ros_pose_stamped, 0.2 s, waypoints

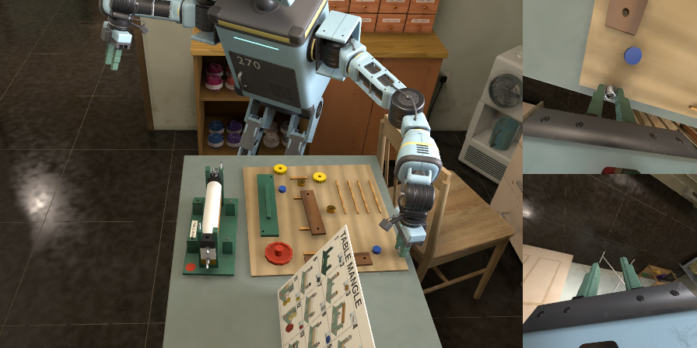R 446 -382 304, 30 -15 -94, 42 91 -1, 37. L 494 666 30, 0 0 -100, -79 -61 0, 20. Base. Camera 1549 728 1128, -68 -34 -65, -47 88 4
right_pose: {position: {x: 0.4461, y: -0.3825, z: 0.3037}, orientation: {x: 0.213, y: 0.962, z: -0.042, w: 0.167}}
right_gripper: {position: 0.0368}
left_pose: {position: {x: 0.4940, y: 0.6660, z: 0.0298}, orientation: {x: -0.897, y: 0.441, z: 0.000, w: 0.001}}
left_gripper: {position: 0.0202}
base: {forward: 0.0000, left: 0.0000, turn_left: 0.000}

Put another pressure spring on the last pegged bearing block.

right_pose: {position: {x: 0.4462, y: -0.3825, z: 0.3039}, orientation: {x: 0.213, y: 0.962, z: -0.042, w: 0.167}}
left_pose: {position: {x: 0.4940, y: 0.6660, z: 0.0498}, orientation: {x: -0.895, y: 0.446, z: 0.000, w: 0.001}}
left_gripper: {position: 0.0000}
